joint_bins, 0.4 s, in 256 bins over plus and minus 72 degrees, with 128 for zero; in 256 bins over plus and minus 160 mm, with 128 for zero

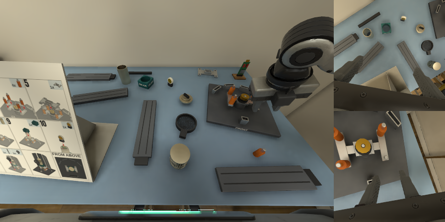R joints 108 67 -100 130 82 -105 71, 357 -317 97, 13 -36 -92, -21 -92 33, 42. L joints 135 38 -98 75 121 -102 -3, 464 197 361, 18 -18 -97, -71 -70 0, 110. Torso joints 295. Base. Head 0 50. Camera 117 0 364, 64 0 -77, 0 -100 0

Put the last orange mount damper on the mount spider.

124 129 128 131 157 126 90 98 128 128 128 128 128 128 128 255 127 128 128 128 128 128
